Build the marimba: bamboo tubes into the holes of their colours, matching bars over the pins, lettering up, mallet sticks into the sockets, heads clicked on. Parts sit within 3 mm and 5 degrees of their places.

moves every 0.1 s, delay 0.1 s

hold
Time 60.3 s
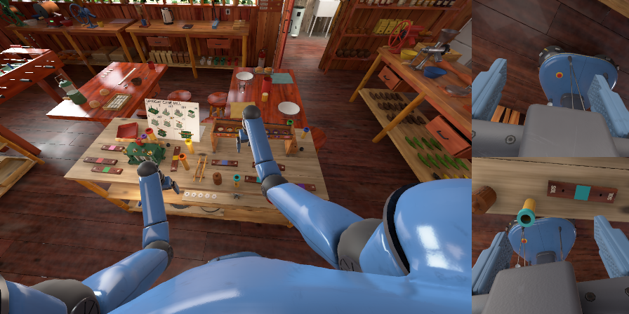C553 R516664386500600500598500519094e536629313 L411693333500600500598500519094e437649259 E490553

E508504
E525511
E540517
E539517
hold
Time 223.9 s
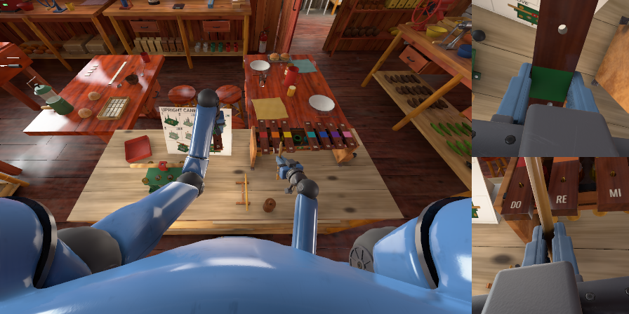C558 R554662354477543587597505524010e551650226 L475649384501598522599495515042e460630302 E500557

R527489508512498502500
R526489507511498503500
R521491505509498502500
R515494503507499501500
R508496502
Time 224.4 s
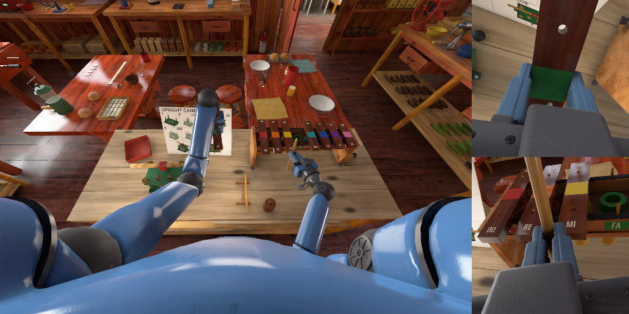C558 R568657358471524593596504529010e549651233 L475649384501598522599495515042e460630302 E500557

R502498500501500500500
hold
hold
hold
L500499500 B500496500
B500489500
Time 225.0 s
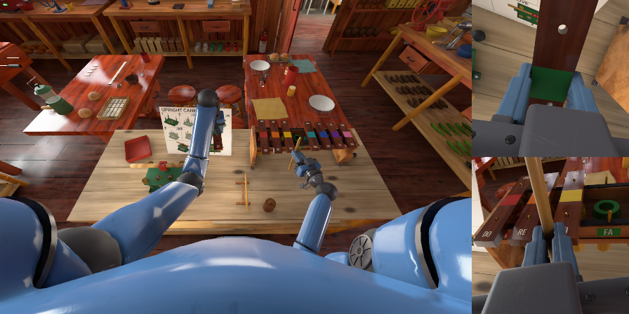C558 R570656359471520594596503529010e549651234 L475649384501598522599495515042e460630302 E500557

B500482500
B500475501
B500468501
B500462501
B500457501
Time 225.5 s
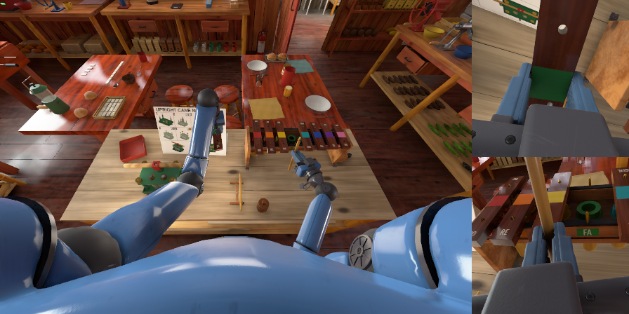C558 R571655359471520594596503529010e550651234 L475649384501598522599495515042e461630302 E500557

B500452501
B500448501
B500445501
B500443501
B500441502
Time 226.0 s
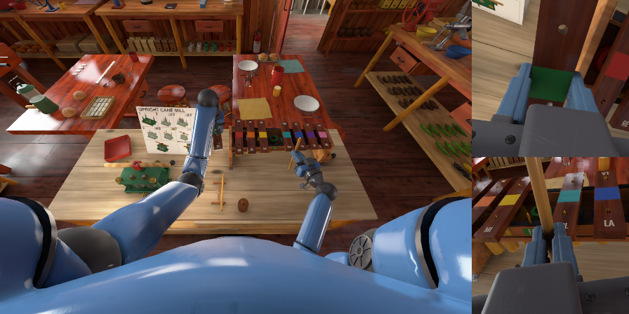C558 R570656359471520594596503529010e550651234 L475649384501598522599495515042e460630302 E500557

B500441502
B500442501
B500445501
B500447501
B500450501
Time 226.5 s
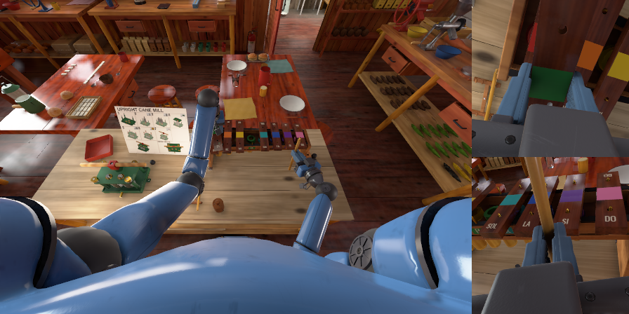C558 R570656359471520594596503529010e549651234 L475649384501598522599496515042e460630302 E500557

B500455501
B500460501
B500466501
B500472501
B500479501
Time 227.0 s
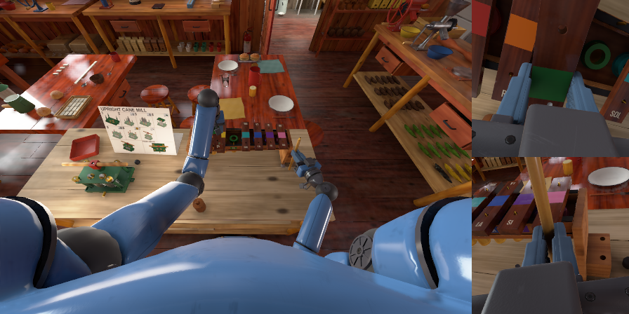C558 R570656359471520594596503529010e548651234 L475649384501598522599496515042e459630302 E500557

B500487500
B500494500
hold
hold
hold
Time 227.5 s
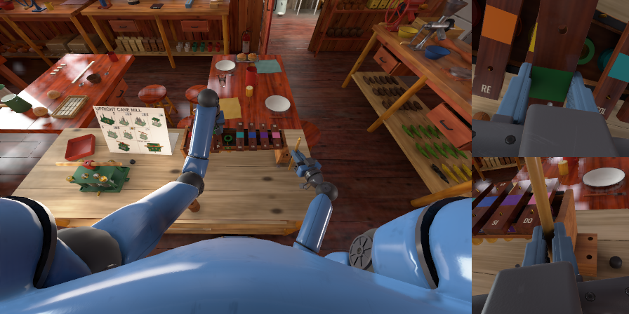C558 R570656359471520594596503529010e549651234 L475649384501598522599496515042e459630302 E500557

hold
hold
hold
hold
hold
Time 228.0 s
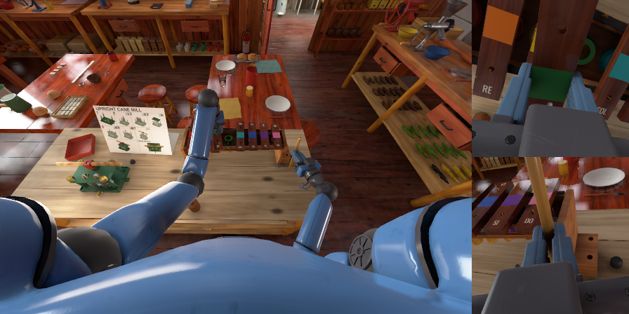C558 R570656359471520594596503529010e549651234 L475649384501598522599496515042e460630302 E500557

L504500503498501500500
L510501506496503500500
L516501509494505501500
L520502511493506501500
L521503511491506501500
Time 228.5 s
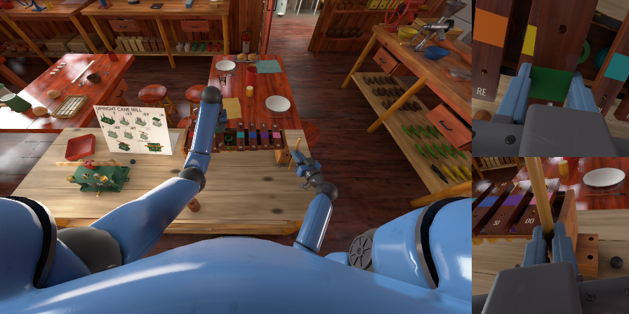C558 R570656359471520594596503529010e550651234 L479650386501599516599497512042e462625306 E500557

L520504509491506501500
L516509506493505501500
L511514504495504501500
L506516502
L502515501499501500500
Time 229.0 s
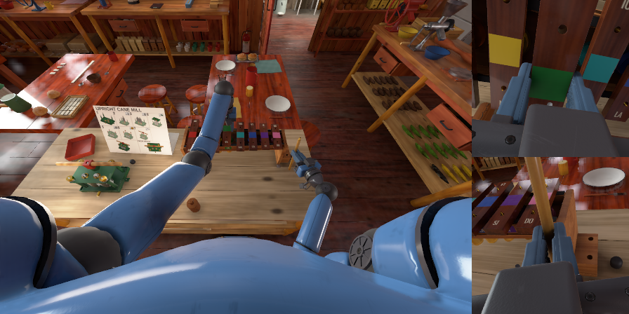C558 R570656359471520594596503529010e549651234 L488655391500600501600500502042e467613315 E500557

L500510500
L500502500
hold
hold
hold
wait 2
